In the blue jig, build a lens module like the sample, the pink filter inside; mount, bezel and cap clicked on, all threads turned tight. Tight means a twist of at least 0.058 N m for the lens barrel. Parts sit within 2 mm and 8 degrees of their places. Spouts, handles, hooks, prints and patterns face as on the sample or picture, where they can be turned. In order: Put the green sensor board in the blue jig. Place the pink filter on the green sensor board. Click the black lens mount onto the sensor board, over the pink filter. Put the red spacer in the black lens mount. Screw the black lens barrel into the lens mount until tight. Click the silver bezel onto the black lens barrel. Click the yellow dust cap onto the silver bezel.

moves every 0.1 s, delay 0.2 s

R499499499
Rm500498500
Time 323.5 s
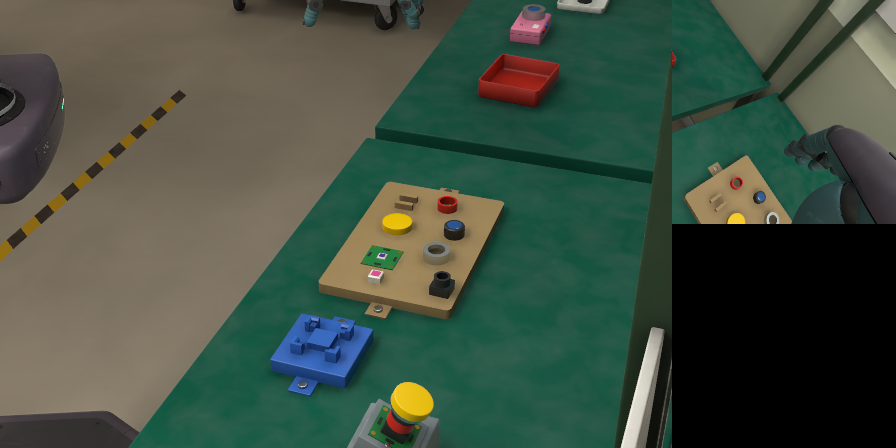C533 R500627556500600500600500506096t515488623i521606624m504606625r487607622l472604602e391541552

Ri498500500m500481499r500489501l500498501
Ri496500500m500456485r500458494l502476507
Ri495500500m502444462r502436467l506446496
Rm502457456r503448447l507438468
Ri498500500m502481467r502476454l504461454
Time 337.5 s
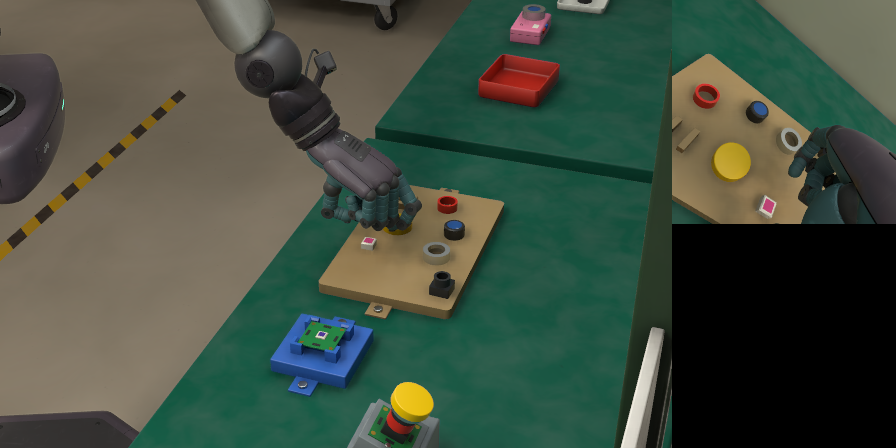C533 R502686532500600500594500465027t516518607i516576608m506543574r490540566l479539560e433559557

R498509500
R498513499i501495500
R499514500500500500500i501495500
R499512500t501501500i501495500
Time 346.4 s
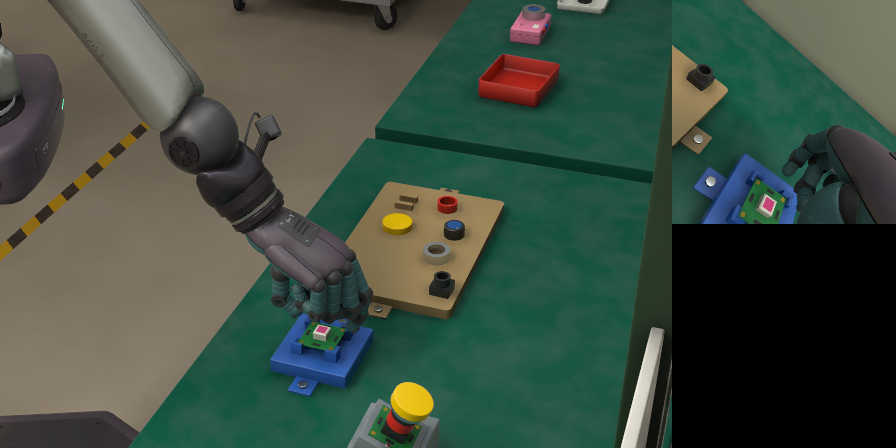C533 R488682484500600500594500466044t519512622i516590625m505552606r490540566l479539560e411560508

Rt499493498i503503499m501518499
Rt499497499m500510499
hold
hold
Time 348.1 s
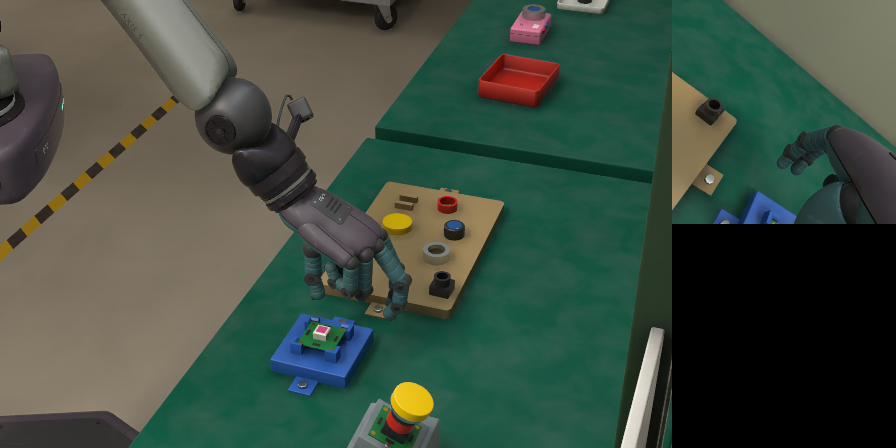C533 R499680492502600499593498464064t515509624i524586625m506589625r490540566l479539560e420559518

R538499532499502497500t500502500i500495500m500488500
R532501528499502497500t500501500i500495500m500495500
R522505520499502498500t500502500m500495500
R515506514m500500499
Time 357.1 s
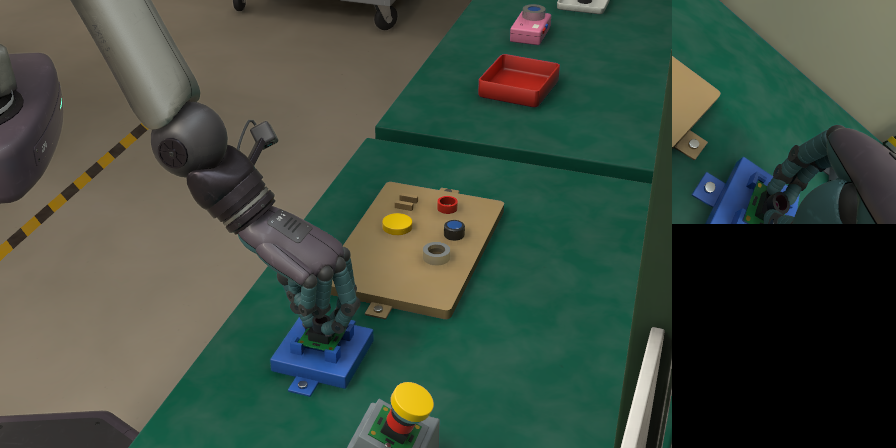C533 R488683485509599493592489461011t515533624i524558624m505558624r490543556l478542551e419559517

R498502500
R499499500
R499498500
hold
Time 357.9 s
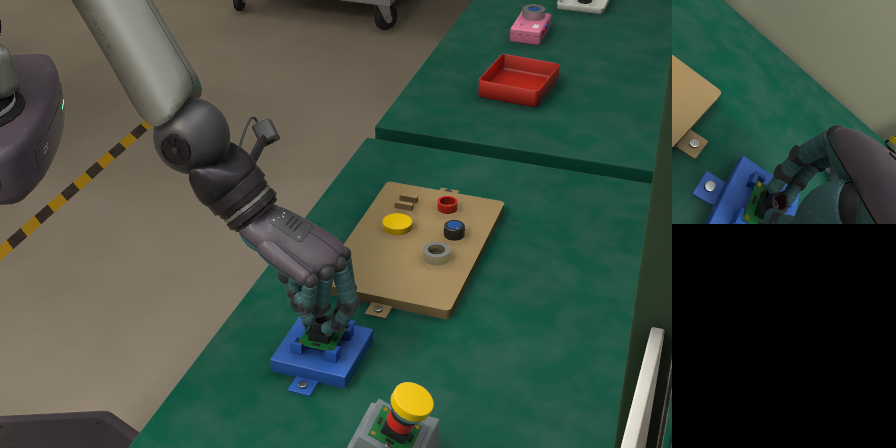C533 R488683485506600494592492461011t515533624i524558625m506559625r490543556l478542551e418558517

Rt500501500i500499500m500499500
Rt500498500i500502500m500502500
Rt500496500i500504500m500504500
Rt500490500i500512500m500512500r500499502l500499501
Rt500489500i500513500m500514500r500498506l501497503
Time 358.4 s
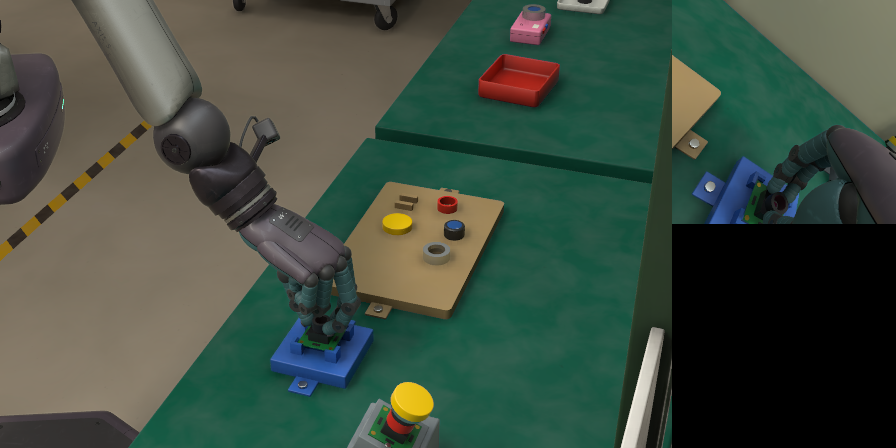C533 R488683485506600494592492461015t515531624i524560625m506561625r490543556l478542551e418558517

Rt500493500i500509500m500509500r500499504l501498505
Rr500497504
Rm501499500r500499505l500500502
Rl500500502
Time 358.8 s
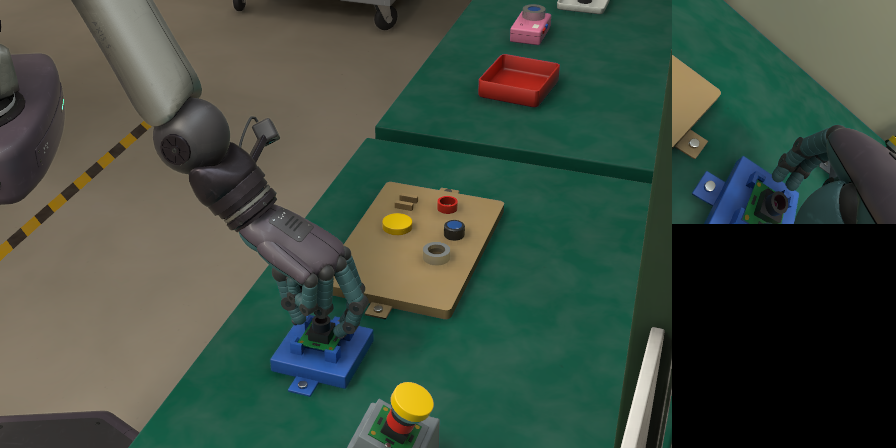C533 R488683485506600494592492461037t515521624i524572625m506573625r490541560l479539555e418558517

hold
Rr500500502l500500502
Rl500500502
Rr500500501
R499496500l500500502
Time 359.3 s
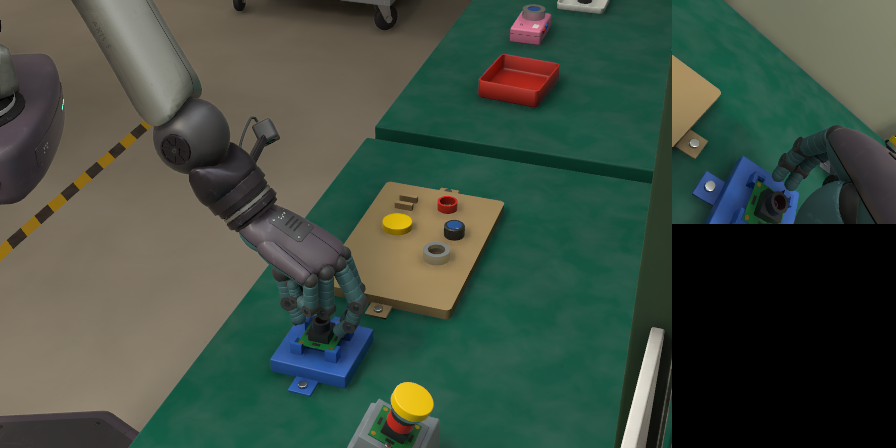C533 R488683485506600494592492461036t515521624i524572625m507572625r490540566l478539558e418558517

R499489501
R501485505500499500500
R505487512500497500500l501500500
R511491524501494500500
R518494536501491501500
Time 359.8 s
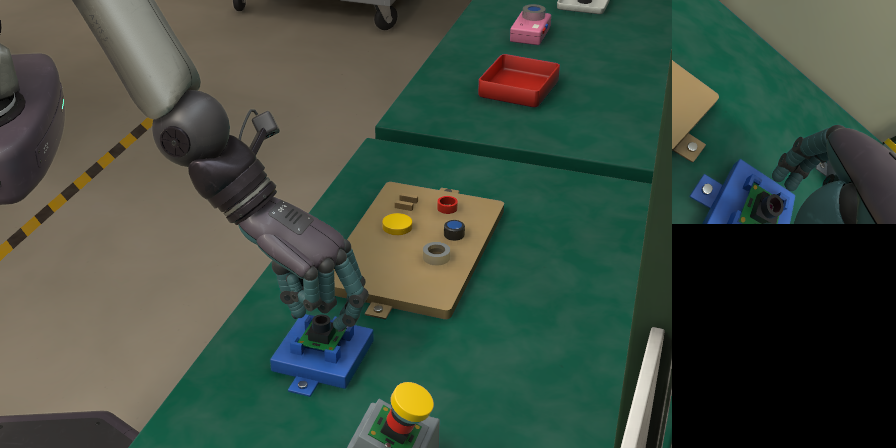C533 R488680485506600494592492461036t515521624i524572625m507572625r490540566l478539560e416557518

R522495545501489501500
R525497550501487501500
R526499552501485501500
R526500554501483502500
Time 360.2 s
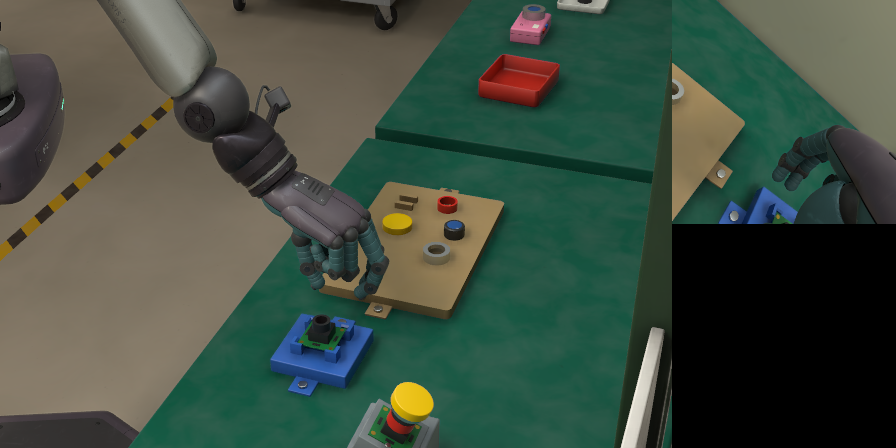C533 R495677496506600495595493471036t515521624i524572625m507572625r490540566l479539559e417556521

R526501554501482502500
R526501554501482502500
R526502553501482501500
R526502553501482501500
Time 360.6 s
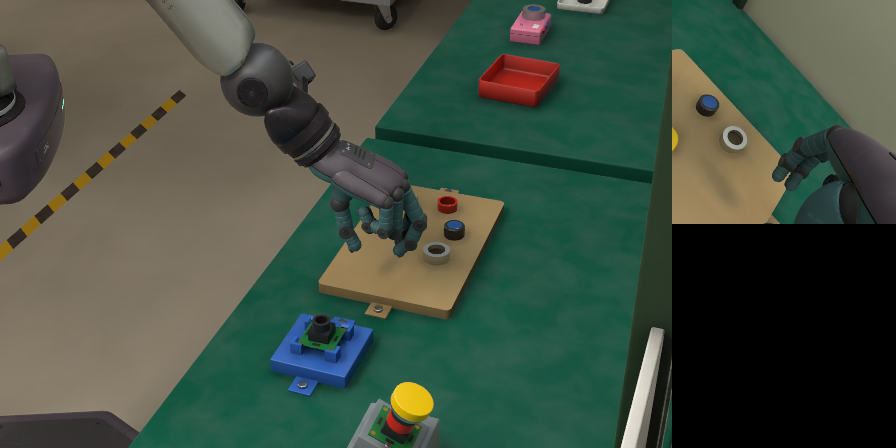C533 R505677515504600498599495490036t515521624i524572625m507572625r490540566l479539559e421558523

R526504553501482502500
R526504553501483502500
R525505550501485501500
R522506544500487501500
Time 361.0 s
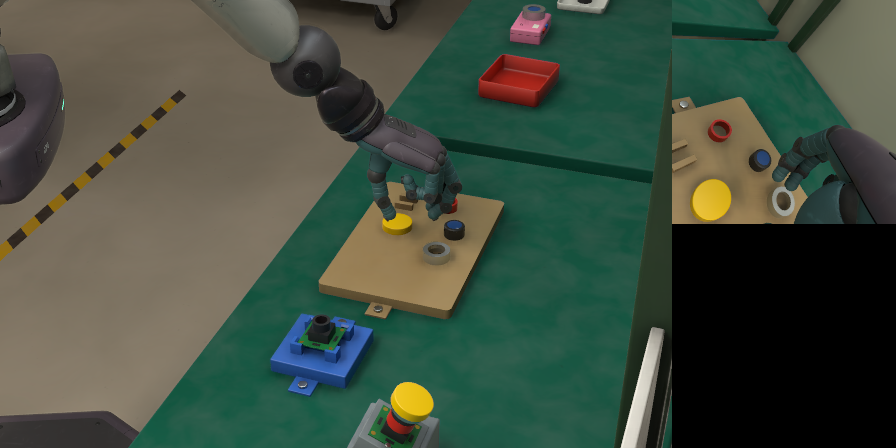C533 R516679534502600499599498513036t515521624i524572625m507572625r490540566l479539559e428563520

R517507535500490501500
R511508525500492500500
R506506515501495500500
hold
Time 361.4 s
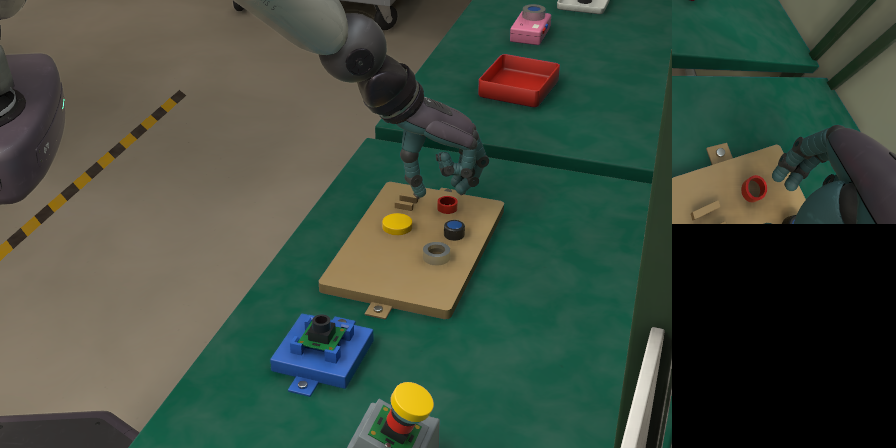C533 R525681550500600500595500530036t515521624i524572625m507572625r490540566l479539559e436570521

hold
R500500500500500500500
hold
hold
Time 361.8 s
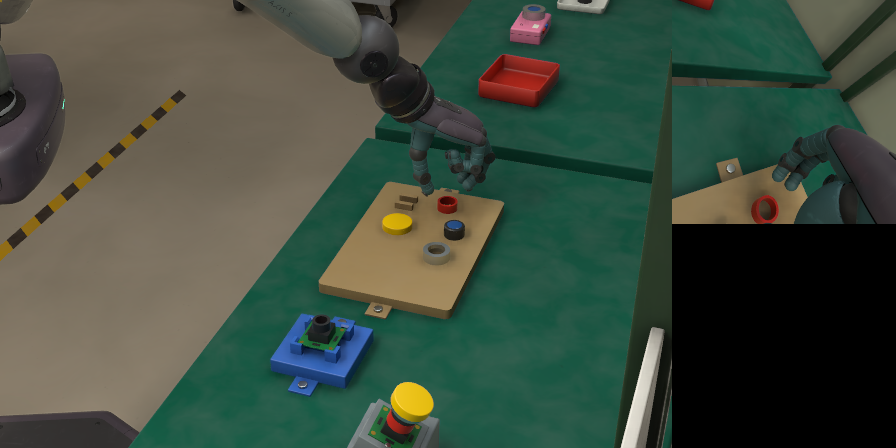C533 R527683554500600500594500534036t515521624i524572625m507572625r490540566l479539559e439573520

R499503499
R499506499
R499510499
R499510500
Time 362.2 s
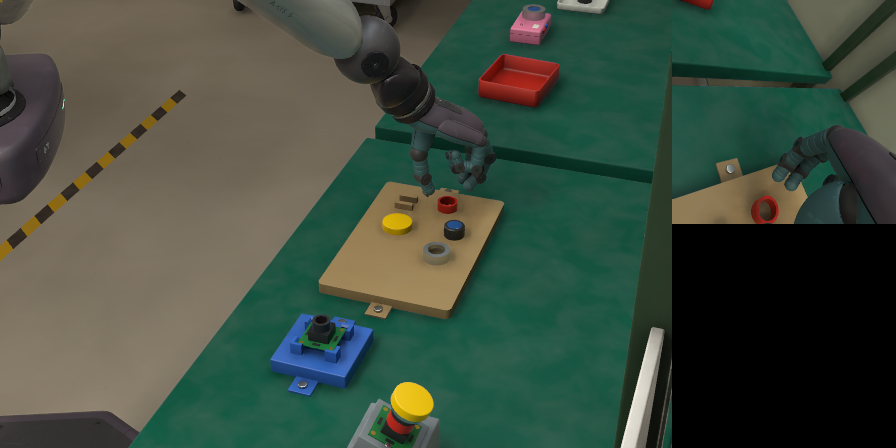C533 R527683554500600500594500534036t515521624i524572625m507572625r490540566l479539559e439573520

R499509500
R499507500
R499506500
R499504500
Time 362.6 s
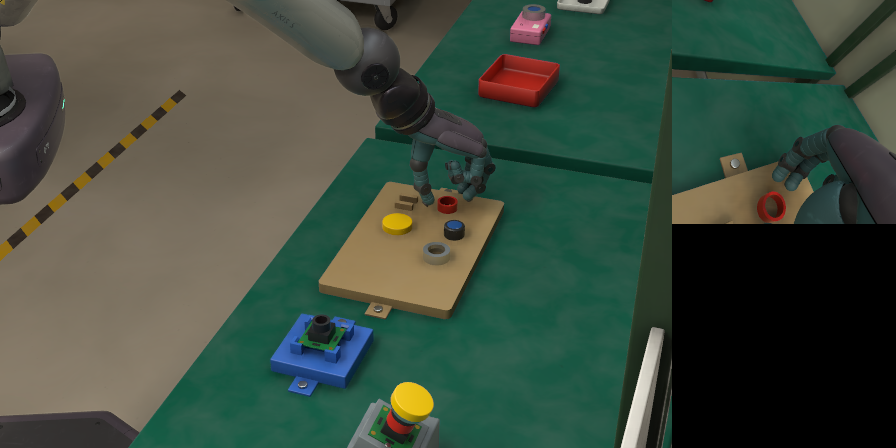C533 R527687554500600500594500534036t515521624i524572625m507572625r490540566l479539559e441575520

hold
hold
hold
Rt500505500i500496500m500495500
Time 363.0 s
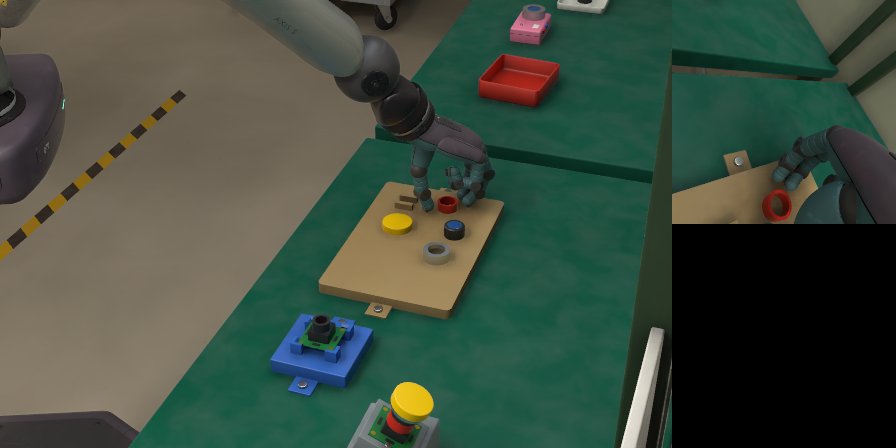C533 R527689554500600500594500534036t515521624i524572625m507572625r490540566l479539559e441576520

hold
Rm500495500
Rt500504500i500496500m500495500
Rt500504500i500496500m500495500
Rm500495500
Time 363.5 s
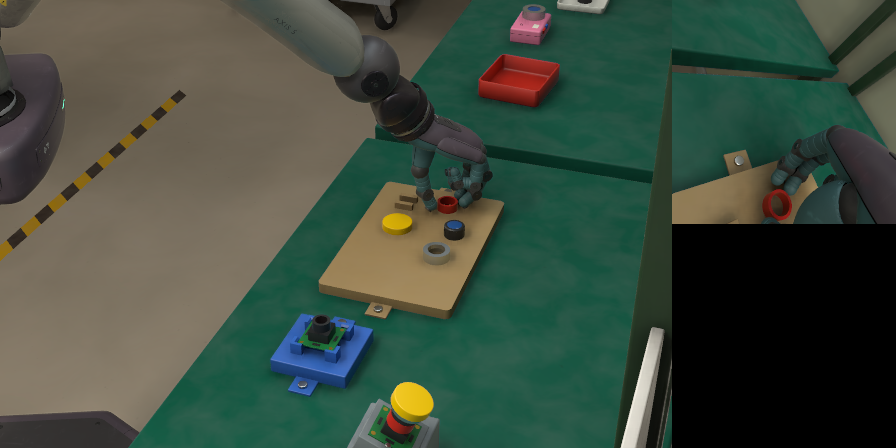C533 R527689554500600500594500534027t515526624i524568625m507567625r490540566l479539559e441576520

Rt500499500i500496500m499500500
Ri500496501
hold
Ri500495500
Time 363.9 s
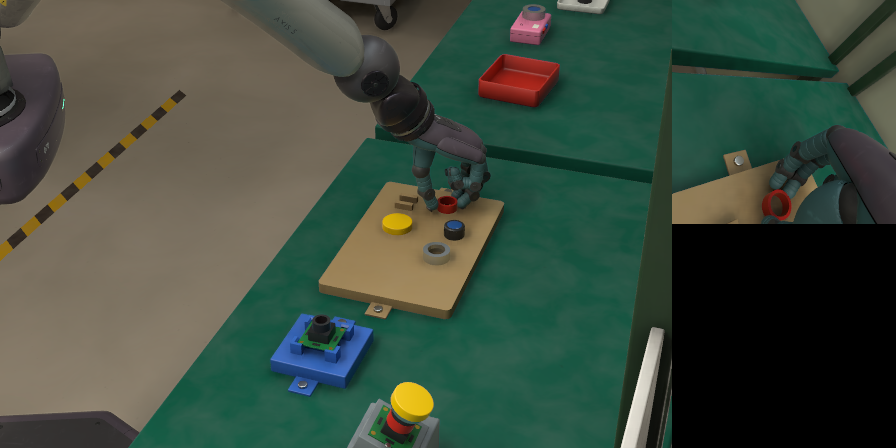C533 R527689554500600500594500534023t515527624i524564625m506564626r490540566l479539559e441576520

Ri500493499m501500500
Ri500493499
Rt500505499i499498499m500498499
Rt501510498i499499499m500497499r500500498l500500498
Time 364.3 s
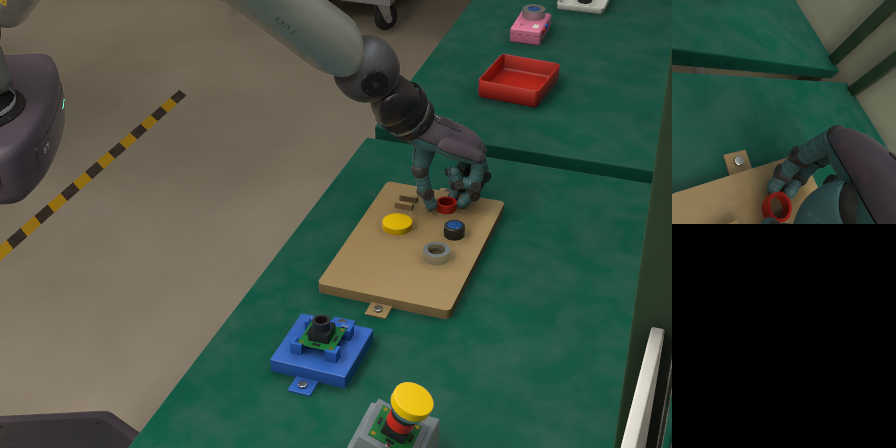C533 R527689554500600500594500534022t515525624i524559626m506565625r490540566l479539559e441576520

R499497500r500500497
R499491500i500497499m500497499l500500497
R498486497i499495499m500496499r500500497
R496484493r500500497l501500498
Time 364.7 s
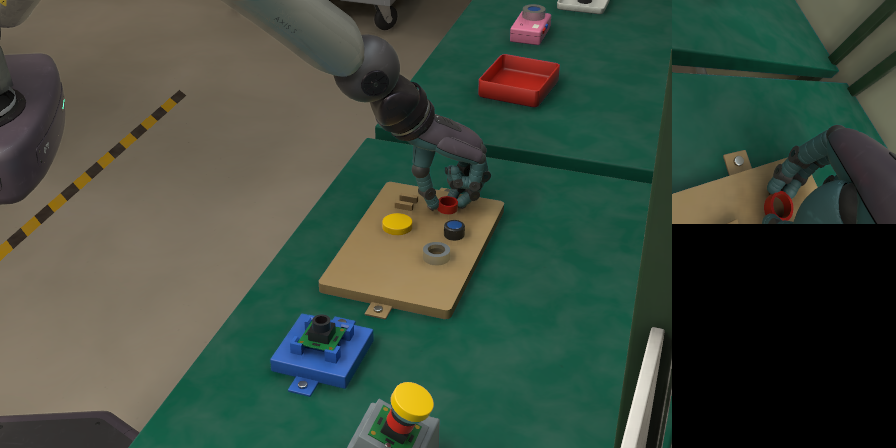C533 R527688554500600500594500534018t515529624i524559625m506564625r490540564l479539558e441576520

R491485484500501500500t501507499m500495499r500500497l501501498e485493484
R485486472500502500500r500500497l501501498
R478487459500503500500
R474488451500503500500i500497499r500501498l500500498
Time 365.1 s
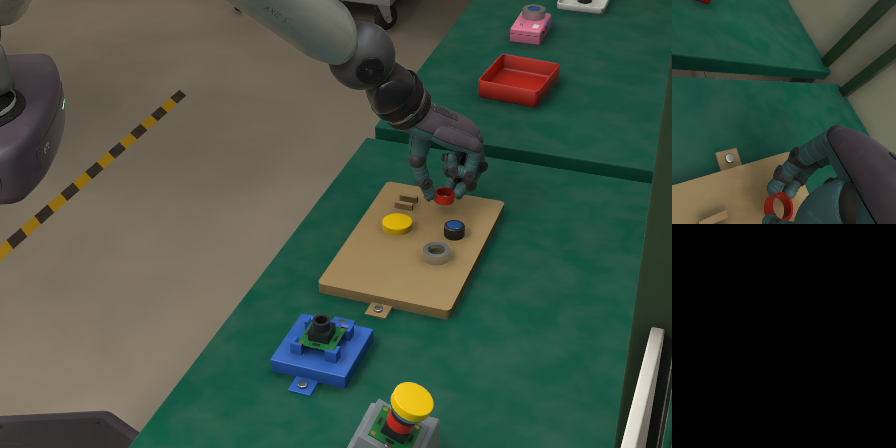C533 R525683551500600500594500534018t515528624i523558626m507563625r491540561l479540555e438573518

R472490447500504500500
R472491445500505500500
R471493445500506500500t500508498r499501498l500501499
R471493445500506500500
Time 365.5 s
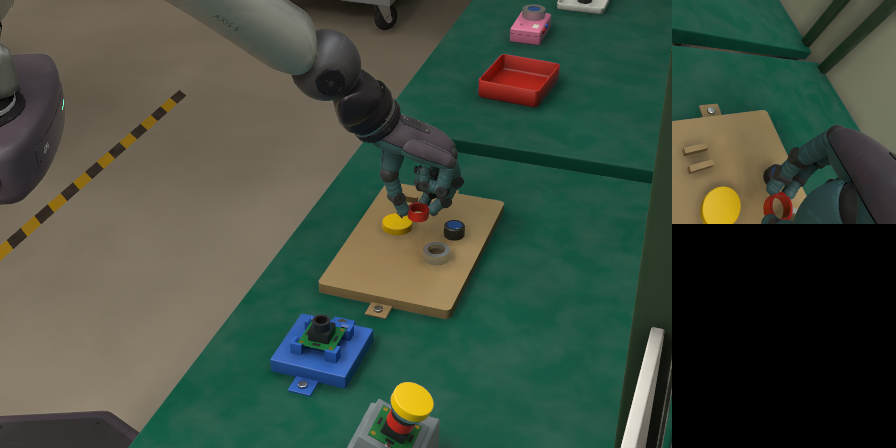C533 R515679533500600500596500529018t515528624i524558626m507563625r491540558l479540553e426570507

R471494445500506500500
R471495445500505500500
R472496445500505500500m499496498r500502499l500500499
R471497445500505501500
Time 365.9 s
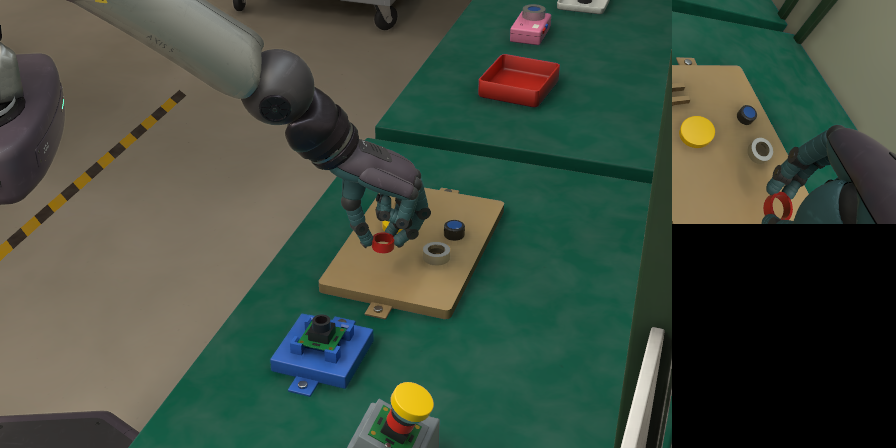C533 R504677514501600500598500522017t515528624i524558626m507563626r490541557l479541552e411570497

R473499448500505501500
R475500453500504500500
R480503462500503500500
R485505473500502500500
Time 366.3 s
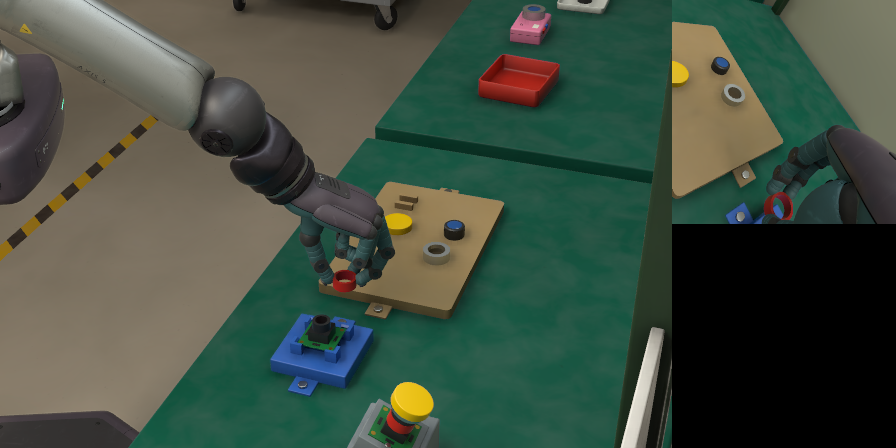C533 R494676494500600500599500516017t515528624i524558626m506563625r490543556l478541551e397573488

R491505485
R496503493500501500500
R498501498
hold
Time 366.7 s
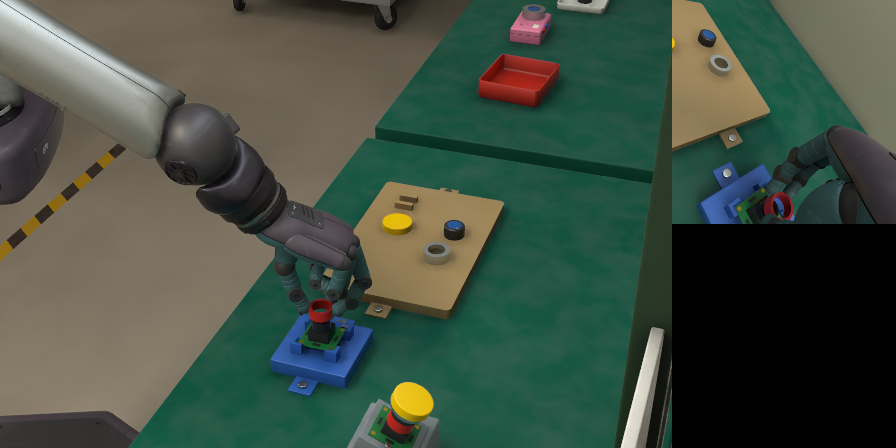C533 R488678485500600500599500514017t515528624i524558626m506563625r490543556l478541551e389576484

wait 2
R500501503498500499500
R500503505498500498500
R500505505498500498500
R499506503
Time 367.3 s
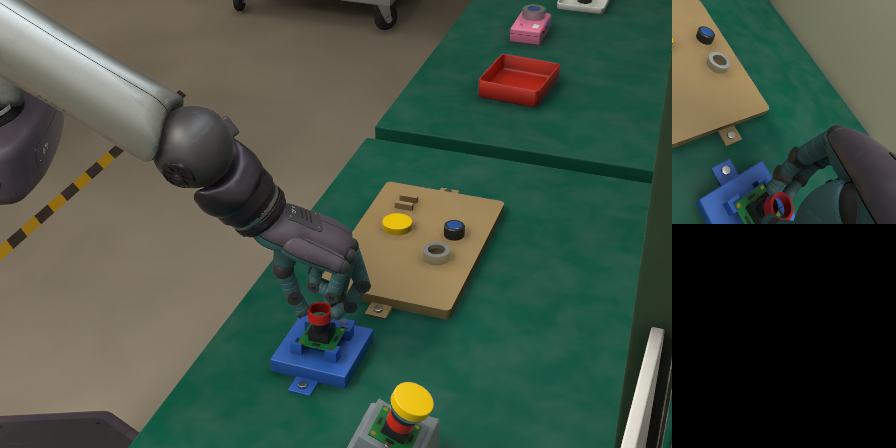C533 R488678485500600500599500513017t515528624i524558626m506563625r490543556l478541551e389576484

R499507501
R499507501
R499505501
R499503501
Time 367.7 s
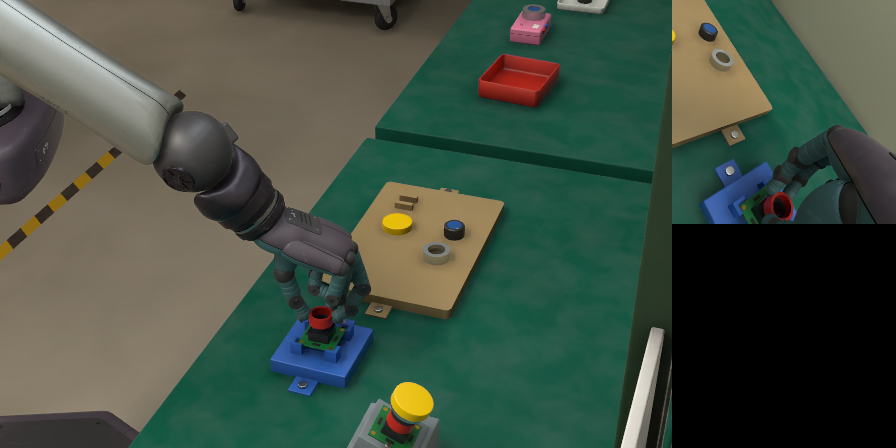C533 R488681486502600498599498513017t515528624i524558626m506563625r490543556l478541551e390576484

R499502500
hold
hold
Rt500506498i499498499
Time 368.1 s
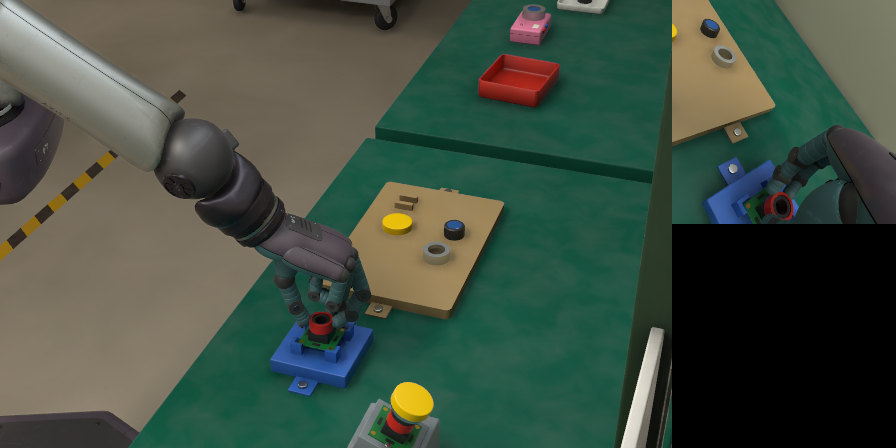C533 R488682486502600498599498513017t515528624i524558626m506563625r490543556l478541551e391577484

Rt500502500i500499500m500499500
Rt500499500i500501500m500501500
Rt500497500i500503500m500503500
Rt500495500i500505500m500505500
Rt500491500i500515500m500510500r500498503l500500503
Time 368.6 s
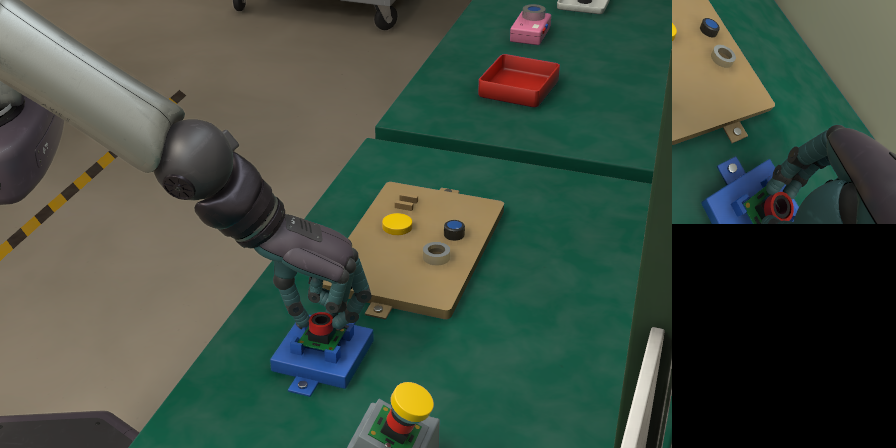C533 R488682486502600498599498513019t515527624i524559626m506564625r490543556l478541551e391577484

R500499501t500495500i500512500m500507500r500497504l500499503
Rt500498500r500498506l501498506
Rt500501500
Rr500500502l500500503
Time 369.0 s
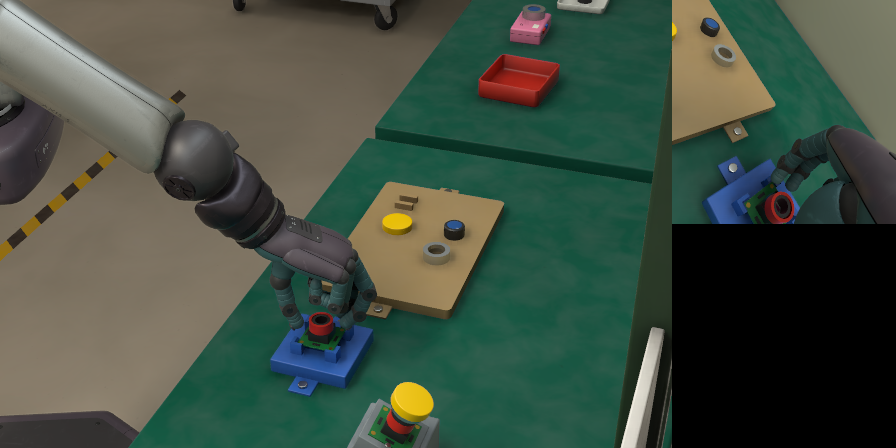C533 R488683486502600498599498513037t515520624i524572626m506573625r490541559l478541554e391577484

Rr500500502l500500502
Rr500500502l500500502
hold
Rr500500502
R499498501r500500502
R499493501500499500500
R499487502500497500500
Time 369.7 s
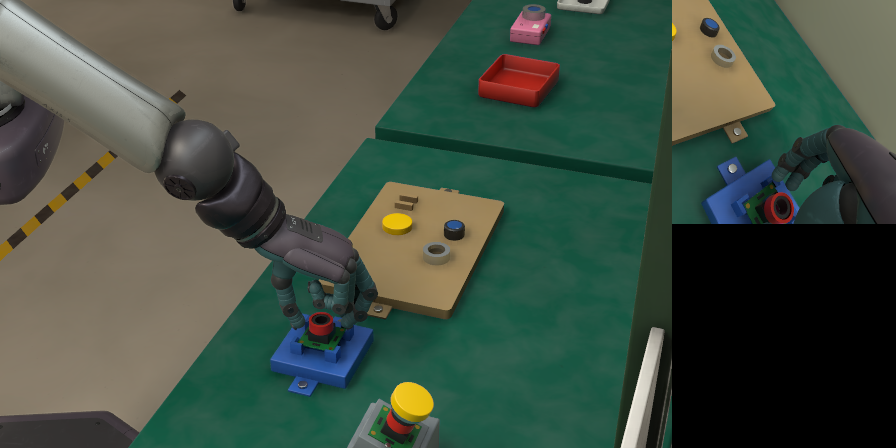C533 R489682486502600498599498513037t515521624i524573625m506573625r490540565l478539559e391577484

R502486505500491500500e489511490
R507488511500484500500
R512493518500480500500
R517495526500478500500
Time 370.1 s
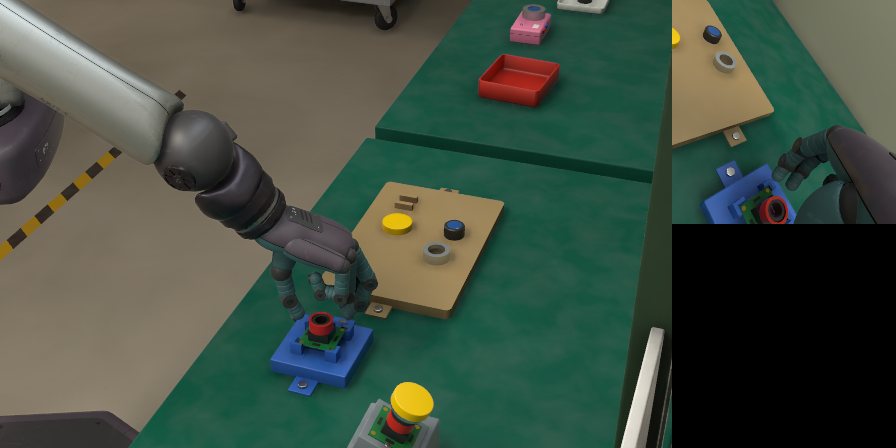C533 R489679486502600498598499517037t515521624i524573625m506573625r490540566l478539559e389578483

R521497533500478500500
R524498537501477500500
R525499539501477500500
R525500539500478500500
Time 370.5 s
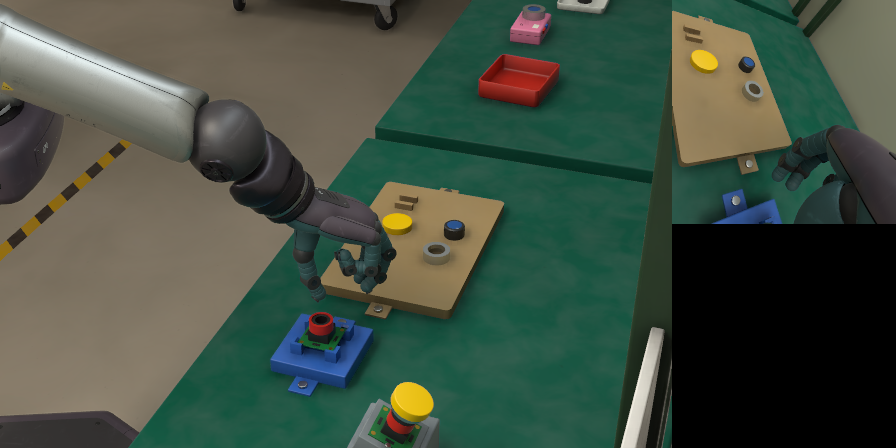C533 R495677494502600498591499542037t515521624i524573625m506573625r490540566l478539559e391587477

R525500539500478500500
R526501539500478500500
R526502539500478501500
R525502539500478501500
